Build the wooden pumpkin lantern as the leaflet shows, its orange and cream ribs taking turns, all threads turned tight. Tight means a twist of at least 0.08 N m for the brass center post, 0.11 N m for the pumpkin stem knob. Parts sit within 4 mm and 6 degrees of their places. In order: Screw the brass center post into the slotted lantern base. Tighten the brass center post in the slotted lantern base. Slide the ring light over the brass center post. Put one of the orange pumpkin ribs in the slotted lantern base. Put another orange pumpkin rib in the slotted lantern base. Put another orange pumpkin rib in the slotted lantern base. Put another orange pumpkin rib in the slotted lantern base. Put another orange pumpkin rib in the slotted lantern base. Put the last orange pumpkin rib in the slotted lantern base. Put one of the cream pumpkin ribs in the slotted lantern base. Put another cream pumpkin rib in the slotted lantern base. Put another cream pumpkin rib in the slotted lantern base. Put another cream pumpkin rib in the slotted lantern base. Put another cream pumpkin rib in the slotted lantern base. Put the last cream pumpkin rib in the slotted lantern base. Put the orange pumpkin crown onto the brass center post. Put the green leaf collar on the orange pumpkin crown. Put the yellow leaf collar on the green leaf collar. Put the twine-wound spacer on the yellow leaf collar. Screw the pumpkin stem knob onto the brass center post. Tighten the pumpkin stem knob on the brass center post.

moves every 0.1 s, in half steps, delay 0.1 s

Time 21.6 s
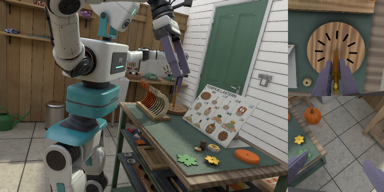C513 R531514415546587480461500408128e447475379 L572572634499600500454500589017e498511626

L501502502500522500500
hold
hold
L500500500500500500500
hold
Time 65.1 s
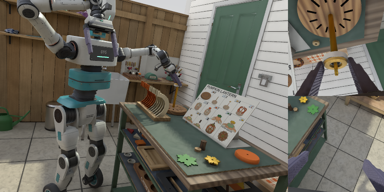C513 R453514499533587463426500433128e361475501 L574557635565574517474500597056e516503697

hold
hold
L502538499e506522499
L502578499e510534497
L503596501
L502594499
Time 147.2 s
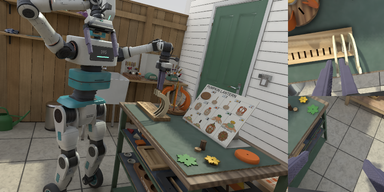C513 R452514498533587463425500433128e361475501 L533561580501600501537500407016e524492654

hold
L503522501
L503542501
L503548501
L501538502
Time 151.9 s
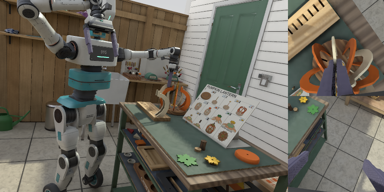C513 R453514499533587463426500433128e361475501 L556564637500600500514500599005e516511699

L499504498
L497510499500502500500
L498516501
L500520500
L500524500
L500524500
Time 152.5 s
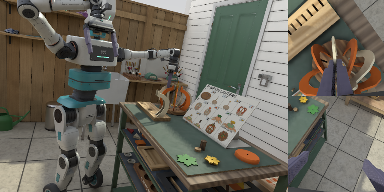C513 R453514499533587463426500433128e361475501 L555567637500600500515500599005e516512700

L500514500
L500504500
hold
hold
L500504500500500500511
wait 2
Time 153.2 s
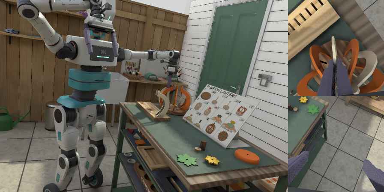C513 R452514499533587463426500433128e361475501 L555570637500600500515500599005e516513700

hold
hold
hold
hold
hold
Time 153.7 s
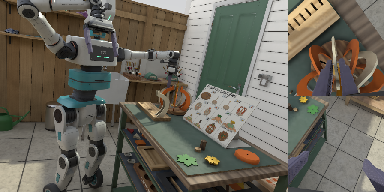C513 R452514499533587463426500433128e361475501 L555571637500600500515500599016e516513700

hold
hold
L500474500
L500448500e500478496
L500436500e503478492
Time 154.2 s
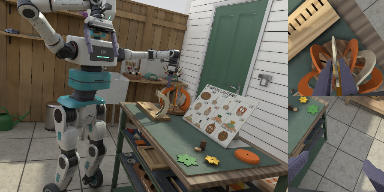C513 R453514499533587463426500433128e361475501 L555567637500600500515500599016e516513700

L498436496501496502500e506480486
L495450485501472502500
L491464469500444500500
L485476454500422500500
L484486446500410500500
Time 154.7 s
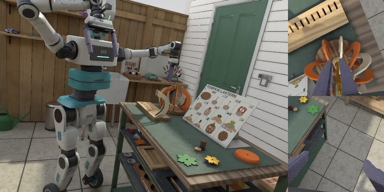C513 R453514499533587463426500433128e361475501 L554553632500600500485500599016e517507696

L484494441500402500500e514478461
L483500439500398500500e513476460
L482502437500398500500e512478458
L480506438498398501500
L483508439498398501500
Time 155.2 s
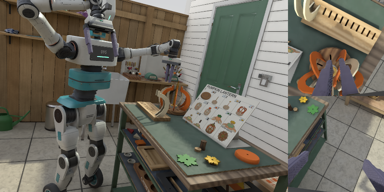C513 R453514499533587463425500433128e361475501 L549552616500600500412500547016e521502685

L483508439498398501500
L484510441500400500500e507482456
L484510441500402500500e504480455
L484510443499402498500e504484455
L483510444497402499500e503486453
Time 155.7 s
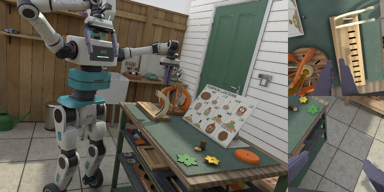C513 R453514499533587463425500433128e361475501 L545555599501600500410501456016e524497672

L481512445498404501500e502488454
L484510446498406501500e501488453
L484512446498408501500e499488453
L484512450500412500500e497490454
L483510453500418500500e496494457
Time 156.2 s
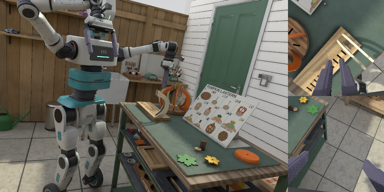C513 R453514499533587463425500433128e361475501 L540558584500600500478501403016e524494659

L483510457498424501500e494492462
L485510463497436499500
L487508471499450498500
L492504484500472500500
L497502495498490501500
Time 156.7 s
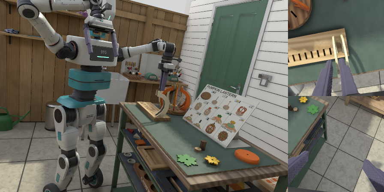C513 R452514499533587463426500433128e361475501 L536561574501600501536500407016e523492648

hold
hold
L498520501
L498540501
L501546502
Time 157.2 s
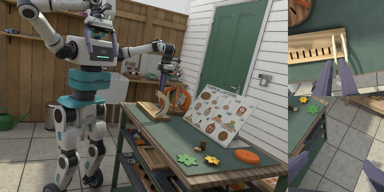C513 R452514499533587463426500433128e361475501 L535564574500600500538500408016e523493648

L503540501
L500526500
L500512500
hold
hold
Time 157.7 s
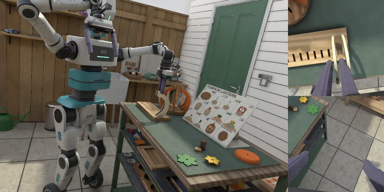C513 R453514499533587463426500433128e361475501 L536571574500600500538500407016e525497648

L500500500500500500484
hold
hold
hold
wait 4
L500480500e495484498
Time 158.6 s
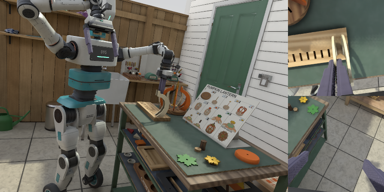C513 R453514499533587463426500433128e361475501 L536571574500600500538500407005e525497648

L500458500
L498446501
L504446503500504500500
L530458511502522499500
L559474524502542499500
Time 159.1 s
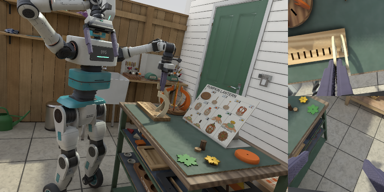C513 R452514499533587463426500433128e361475501 L537560575501600500535500406005e523492649

L585486535502558499500
L600494546499570498500e508516516
L605502557499578498500e507514519
L604504564501584497500
L597506572501586497500
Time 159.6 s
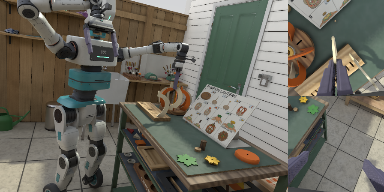C513 R453514499533587463426500433128e361475501 L562557587500600499474499404005e525495652

L585508583501586497500
L563510594501582497500
L540510596501576497500e502510562
L515514591502562499500e496508572
L496518581503548501500e493510571
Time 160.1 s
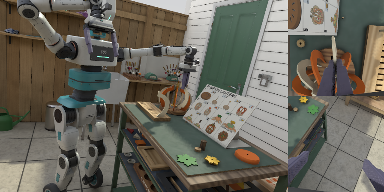C513 R453514499533587463426500433128e361475501 L579560611501600499415500447005e526501663

L492520547503528501500
L497518515
L500512500
hold
hold
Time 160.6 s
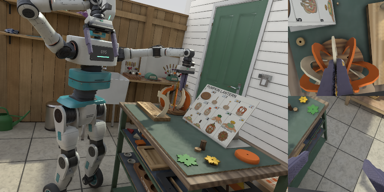C513 R453514498533587463426500433128e361475501 L578564619500600500407500463005e525503673

hold
L499506498
L501512497
L501516497
L501518497
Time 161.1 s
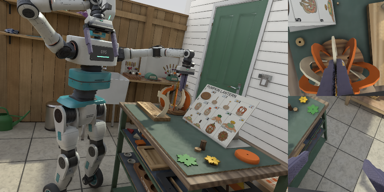C513 R453514499533587463426500433128e361475501 L578566619500600500407500463005e526504673

L500522500
L500524500
L500516500
hold
hold
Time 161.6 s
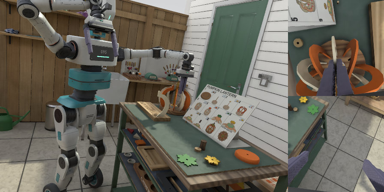C513 R452514499533587463426500433128e361475501 L578570619501600500407501463005e526506673

L500502500500500500511
hold
hold
hold
hold
hold
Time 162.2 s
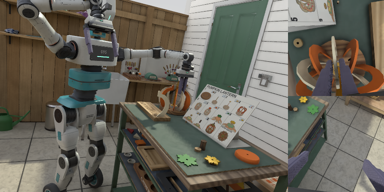C513 R453514499533587463426500433128e361475501 L578571619501600500407501463016e526506673

hold
hold
L500476500
L500450500
L500434500
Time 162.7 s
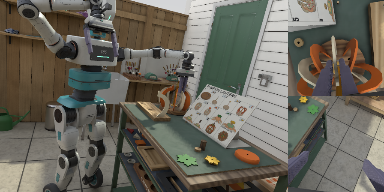C513 R453514499533587463426500433128e361475501 L578567619501600500407501463016e526505673

L496436496500498500500
L480452474500478500500e495472485
L461470450500456500500
L444486430500438500500
L435498416500426500500
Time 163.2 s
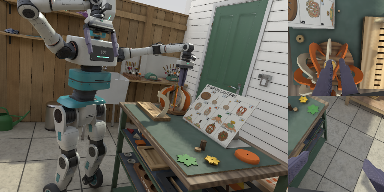C513 R453514499533587463426500433128e361475501 L572554612501600500418501443016e525499670

L429506408498420501500e501484457
L425512406498416501500e499480449
L425514406498414501500e498484443
L426518407498416501500e496488439
L432518414499422503500e493490438
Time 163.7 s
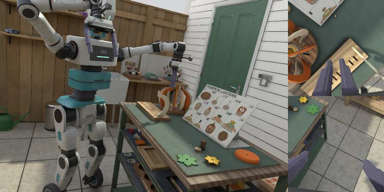C513 R452514499533587463425500433128e361475501 L552557586501600500481501402016e525495658

L438518422498428501500e492492439
L449516434498438501500e490494449
L460512448498452501500
L478506471498474501500
hold
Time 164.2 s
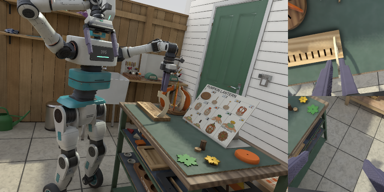C513 R452514498533587463425500433128e361475501 L538561568501600501536501407016e522492642

hold
hold
L500520500500500500500
L500540500
L501546502
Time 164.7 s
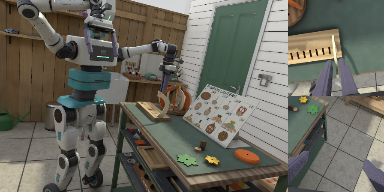C513 R452514499533587463426500433128e361475501 L538564568501600500538500407016e522493641

L500538500
L500524500
L502512499
hold
hold
